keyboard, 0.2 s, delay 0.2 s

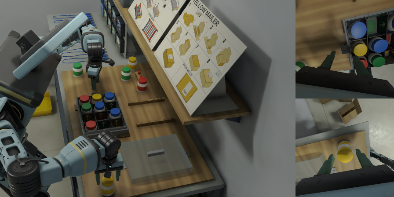R -74 1118 880, 0 100 0, -95 0 -30, 67. L -190 1080 1459, 1 100 0, -13 0 -99, 57. Base. Camera 1208, 5 62 78, 100 -8 0

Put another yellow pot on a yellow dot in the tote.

R> x28
